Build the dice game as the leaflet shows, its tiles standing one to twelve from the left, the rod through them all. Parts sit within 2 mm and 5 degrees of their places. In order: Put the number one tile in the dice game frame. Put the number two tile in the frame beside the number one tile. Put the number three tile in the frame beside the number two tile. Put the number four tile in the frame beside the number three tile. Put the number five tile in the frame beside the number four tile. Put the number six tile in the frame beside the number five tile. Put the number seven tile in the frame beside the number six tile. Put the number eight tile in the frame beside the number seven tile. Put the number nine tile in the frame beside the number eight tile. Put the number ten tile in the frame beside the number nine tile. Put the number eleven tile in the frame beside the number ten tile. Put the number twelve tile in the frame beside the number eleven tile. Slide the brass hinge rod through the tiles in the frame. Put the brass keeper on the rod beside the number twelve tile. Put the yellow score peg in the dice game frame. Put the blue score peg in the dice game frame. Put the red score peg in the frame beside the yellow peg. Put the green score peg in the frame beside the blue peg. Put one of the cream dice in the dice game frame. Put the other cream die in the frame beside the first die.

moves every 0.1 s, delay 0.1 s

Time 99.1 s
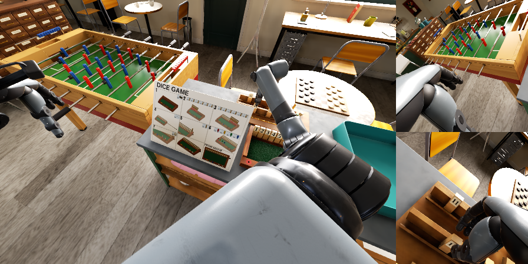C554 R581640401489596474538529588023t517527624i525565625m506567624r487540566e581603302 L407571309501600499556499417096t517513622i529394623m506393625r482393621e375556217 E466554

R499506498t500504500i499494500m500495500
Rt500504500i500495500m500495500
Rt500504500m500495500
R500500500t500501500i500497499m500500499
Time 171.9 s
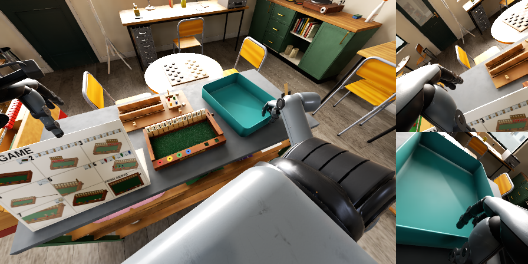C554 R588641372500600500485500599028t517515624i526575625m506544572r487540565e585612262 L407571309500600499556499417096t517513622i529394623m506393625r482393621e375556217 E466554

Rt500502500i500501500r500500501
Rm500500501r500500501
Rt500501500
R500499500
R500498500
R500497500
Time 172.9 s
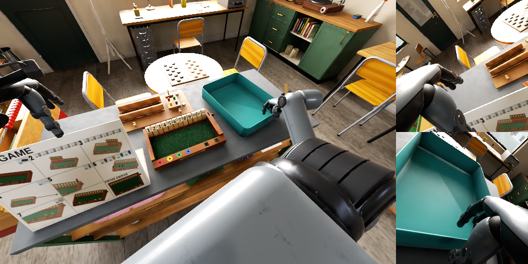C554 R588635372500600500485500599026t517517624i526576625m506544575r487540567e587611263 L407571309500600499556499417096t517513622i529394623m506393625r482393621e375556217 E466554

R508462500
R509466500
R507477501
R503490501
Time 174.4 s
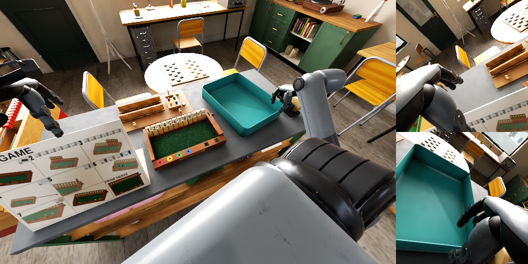C554 R592619372500600500485500599026t517517624i526576625m506544575r487540567e591607267 L407571309501600499556499417096t517513622i529394623m506393625r482393621e375556217 E466554

R500477500e500478501 L500477499e500478500
R500473500e502477502 L500473499e500477501
R500475500e501478501 L500475500e500478502
R500479500e500479500 L500479500e500479500
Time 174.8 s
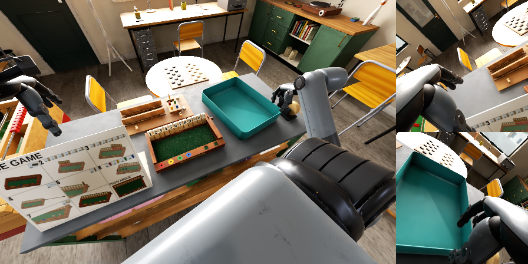C554 R591617372500600500485500599026t517517624i526576625m506544575r487540567e592608268 L407569309501600499556499417096t517513622i529394623m506393625r482393621e375557217 E466554

R500480500e500479500 L500480500e500479500
R500480500e500480499 L500480500e500480500
R500484500e499481498 L500485500e500482498
Re498488498 L500493500e500489498
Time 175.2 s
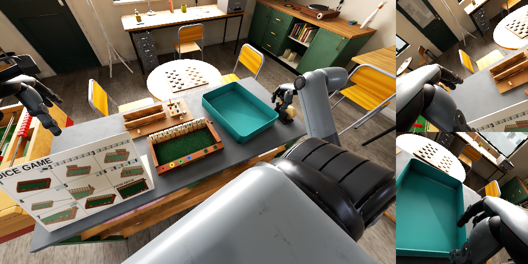C554 R591618372500600500485500599026t517517624i526576625m506544575r487540567e592607268 L407570309501600499556499417096t517513622i529394623m506393625r482393621e375556217 E466554

hold
hold
L500500500
R500499500
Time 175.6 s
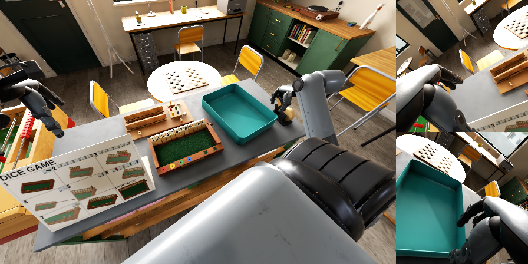C554 R591619372500600500485500599026t517517624i526576625m506544575r487540567e591607267 L407571309500600499556499417096t517513622i529394623m506393625r482393621e375556217 E466554

hold
B500500504
B500500511
B500500520
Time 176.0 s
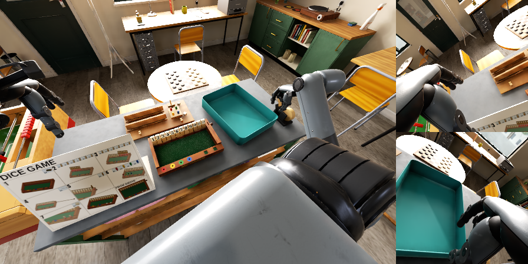C554 R591619372500600500485500599026t517517624i526576625m506544575r487540567e591607267 L407571309500600499556499417096t517513622i529394623m506393625r482393621e375556217 E466554

B500500528
R498499500 L498500499 B500500536
B501500543
B501500550
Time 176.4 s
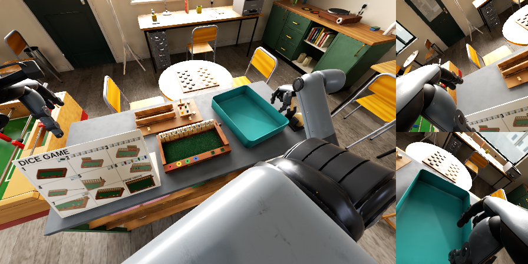C554 R591619373500600500485500599026t517517624i526576625m506544575r487540567e591607267 L407571309500600499556499417096t517513622i529394623m506393625r482393621e375556217 E466554

B500500556
R499500500 B500500562
L500499498 B501500567
R499499500 B501500572
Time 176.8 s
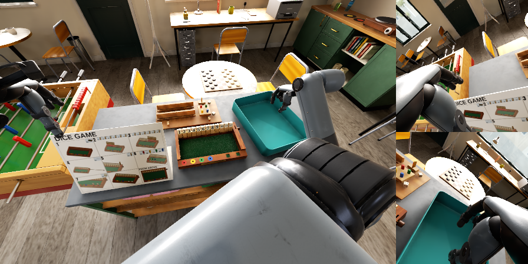C554 R591619373500600500485500599026t517517624i526576625m506544575r487540567e591607267 L407571309500600499556499417096t517513622i529394623m506393625r482393621e375556216 E466554

B500500576
L499500500 B500500579
B501500581
B501500583
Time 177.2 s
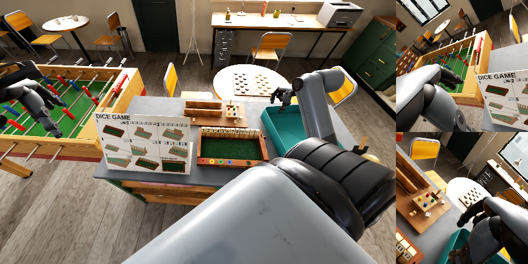C554 R591619373500600500485500599026t517517624i526576625m506544575r487540567e591607268 L407571309501600499556499417096t517513622i529394623m506393625r482393621e375556216 E466554

B500500583
B500500583
L500500499 B501500582
B501500580
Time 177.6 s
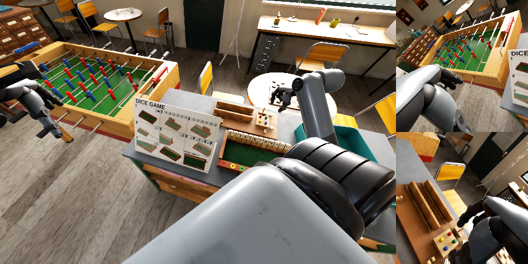C554 R591619373500600500485500599026t517517624i526576625m506544575r487540567e593607265 L407571309501600499556499417096t517513622i529394623m506393625r482393621e375556220 E466554

B500500577
B500500574
B501500569
B501500564
